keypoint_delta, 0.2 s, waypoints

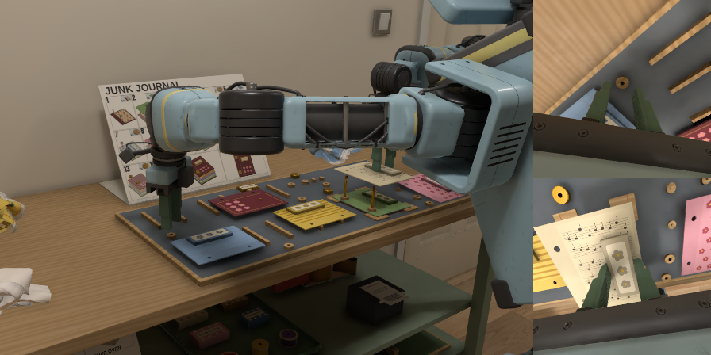R 289 409 1329, 0 100 0, 80 0 59, 33. L -181 460 1087, 0 100 0, 29 0 96, 31. Base. Camera 514, 1 32 95, 100 -3 0

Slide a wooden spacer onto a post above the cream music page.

R499503499505500503497500497 L499505500
